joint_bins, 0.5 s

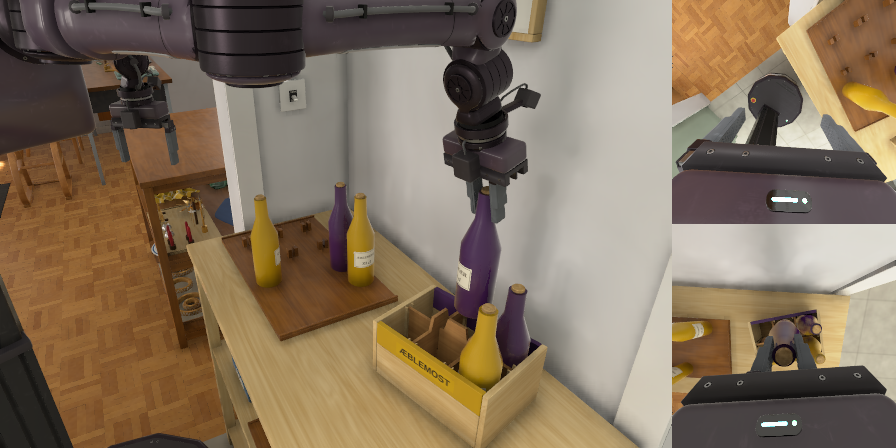R joints 82 85 -84 75 -73 -1 94, 469 -610 332, 25 -6 -97, -24 -97 0, 28. L joints 129 19 -138 137 -43 5 -136, 305 107 304, 0 0 -100, 49 -87 0, 110. Torso joints 913. Base. Camera -168 -887 660, 65 60 -47, 67 -74 -3

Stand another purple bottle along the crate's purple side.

117 126 123 128 142 129 130 0 128 128 128 128 128 128 128 255 128 128 128 128
